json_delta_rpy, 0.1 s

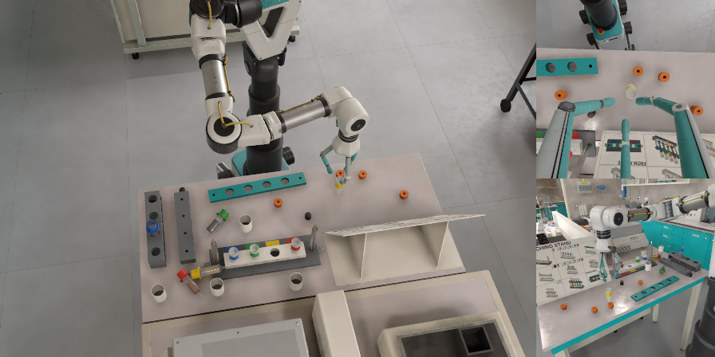R 486 40 131, 0 -1 -100, 70 71 -1, 45, tips 0 -29 200, 25 14 200, -25 14 200. Base. Camera 1296 -630 1624, -50 25 -83, 44 90 1

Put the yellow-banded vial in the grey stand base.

{"arm": {"position": {"x": -1.3, "y": 2.2, "z": -6.3}, "grip": 0.26}}
